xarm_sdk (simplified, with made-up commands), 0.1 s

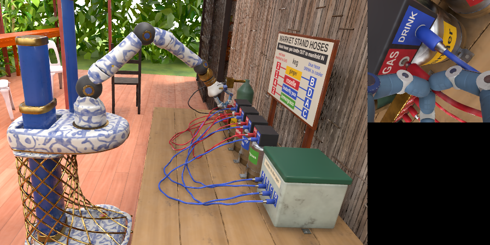R 719 162 179, 62 1 -79, -79 0 -62, 3, tips 0 -7 128, 10 3 133, -10 4 133. Base. Camera 395 -1222 606, 7 93 -36, 100 -5 7
arm.set_servo_cartesian([719.0, 161.5, 179.3, -141.9, 0.2, -89.7])
arm.set_gripper_position(18)
arm.move_thumb(0.0, -7.4, 127.6)
arm.move_index(10.3, 3.0, 132.6)
arm.move_middle(-9.7, 3.6, 132.6)
base.move(0.0, 0.0, 0.0)

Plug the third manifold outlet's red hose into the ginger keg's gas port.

arm.set_servo_cartesian([720.1, 162.3, 178.6, -141.9, 0.2, -89.8])
arm.set_gripper_position(0)
arm.move_thumb(0.0, -5.8, 127.5)
arm.move_index(-1.5, -1.1, 123.9)
arm.move_middle(2.1, -0.8, 123.9)
base.move(0.1, -0.1, 0.0)
